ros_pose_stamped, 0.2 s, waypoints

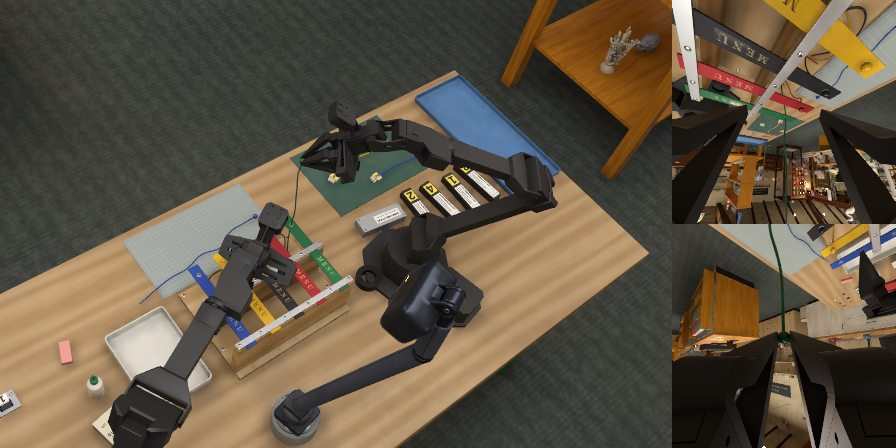R 286 -298 1144, 67 50 -55, -60 80 0, 11. L 233 -145 996, 17 -56 -81, 96 29 0, 66. Camera -257 546 2343, 27 -52 -81, -76 -63 15
right_pose: {position: {x: 0.2864, y: -0.2985, z: 1.1443}, orientation: {x: -0.279, y: 0.836, z: 0.150, w: 0.448}}
right_gripper: {position: 0.0107}
left_pose: {position: {x: 0.2335, y: -0.1454, z: 0.9960}, orientation: {x: 0.567, y: 0.763, z: -0.183, w: 0.249}}
left_gripper: {position: 0.0660}

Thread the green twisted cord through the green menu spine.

right_pose: {position: {x: 0.2865, y: -0.2963, z: 1.1412}, orientation: {x: -0.284, y: 0.836, z: 0.151, w: 0.445}}
right_gripper: {position: 0.0084}
left_pose: {position: {x: 0.2335, y: -0.1454, z: 0.9960}, orientation: {x: 0.567, y: 0.764, z: -0.182, w: 0.249}}
